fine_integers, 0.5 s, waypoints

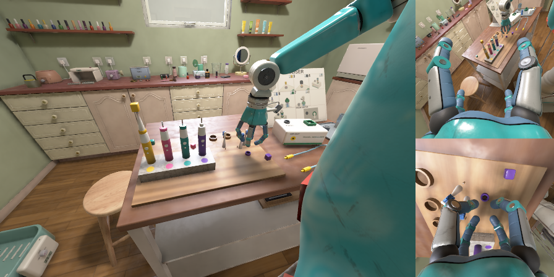R 290 -473 76, 0 0 -100, -27 96 0, 32, tips 0 -23 123, 22 0 123, 0 23 123, -23 0 123. L 398 173 420, 14 -91 -40, -86 -31 40, 126, tips 0 73 123, 73 0 123, 0 -73 123, -73 0 123. Base. Head -49 33. Camera 134 -67 350, 55 -63 -55, -75 -66 0
29013,-47299,7598,-4328,31103,73,3231,0,-2310,12269,2214,0,12282,0,2261,12318,-2301,0,12303,39784,17283,41992,18378,-9671,8144,12610,0,7273,12311,7281,0,12308,0,-7281,12307,-7281,0,12307,0,0,0,-8538,5770

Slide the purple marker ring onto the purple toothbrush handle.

28743,-47694,2993,-4816,31123,21,3255,0,-2319,12267,2136,0,12274,0,2318,12317,-2312,0,12299,39787,17289,41990,18377,-9675,8151,12610,0,7274,12311,7282,0,12307,0,-7282,12307,-7282,0,12307,-1,1,-4,-8510,5759
